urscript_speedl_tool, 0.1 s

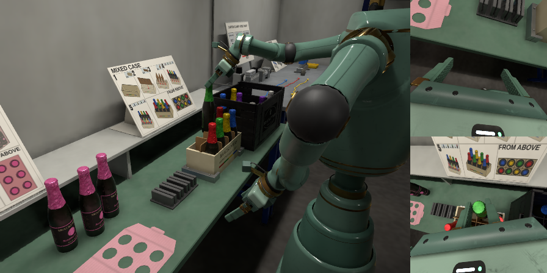R 17 267 1127, -64 76 10, 15 0 99, 30. L 104 526 661, -56 77 32, 49 -1 87, 110. Base. Camera 610, 0 41 91, 100 -1 0

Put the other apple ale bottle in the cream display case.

speedl(in_tool([-0.053, -0.023, -0.037, 0.00, 0.00, 0.00]), a=5) # right
rq_move(200) # right
speedl(in_tool([0.000, 0.000, 0.000, 0.00, 0.00, 0.00]), a=5) # left
rq_move(0) # left
set_base([0.000, 0.000, 0.00])
